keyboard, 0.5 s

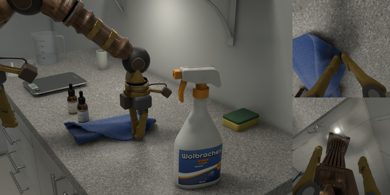R -279 284 521, 0 100 0, -19 0 -98, 100. L -31 451 832, 0 100 0, 46 0 -89, 3. Camera 1337, -1 38 92, 100 2 0

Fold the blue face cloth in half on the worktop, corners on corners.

L> r14 w6 k1 e3 l1 z3
